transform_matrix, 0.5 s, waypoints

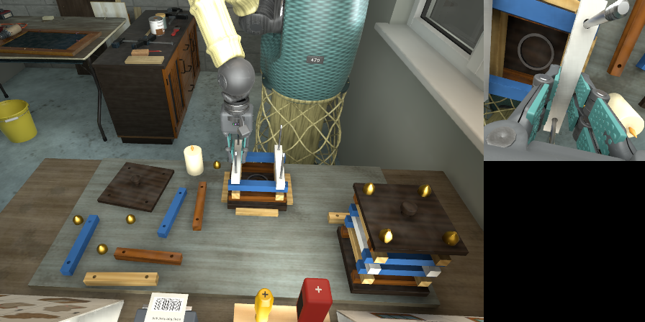R 623 -231 970, 0 0 -100, 6 -100 0, 21. Base. Camera 1261 -150 1514, -74 -8 -67, -11 99 0
matrix: 0.998 0.058 -0.001 0.623 0.058 -0.998 0.004 -0.231 -0.001 -0.004 -1.000 0.970; gripper: 0.021
base: 0.000 0.000 0.000

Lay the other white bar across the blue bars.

matrix: 0.998 0.058 -0.001 0.622 0.058 -0.998 0.004 -0.232 -0.001 -0.004 -1.000 0.954; gripper: 0.036
